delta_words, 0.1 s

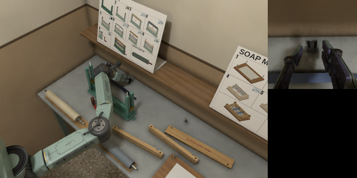R -79 1037 1022, 48 71 52, 73 0 -68, 44. Base. Camera 1911, -1 75 66, 100 2 0

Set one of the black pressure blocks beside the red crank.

R right 14 down 25 away 15 tipaway 0 B500500500
